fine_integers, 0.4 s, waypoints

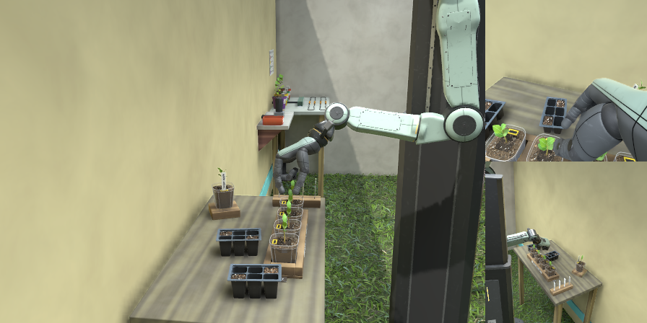R 298 -349 185, 45 12 -88, 26 -97 0, 9, tips 20 36 149, 21 76 150, 8 52 90, -13 49 79. Base. Camera 1457 215 633, -82 -51 -27, -52 85 -3
29845,-34860,18516,-29627,-3900,-7342,883,1953,3633,14871,2070,7647,15010,822,5206,8956,-1324,4856,7949,0,0,0

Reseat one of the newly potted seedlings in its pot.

32173,-33881,13752,-29637,-3902,-7347,489,1946,3812,14824,2071,7379,15001,825,5223,8704,-1323,4853,7854,1,1,2
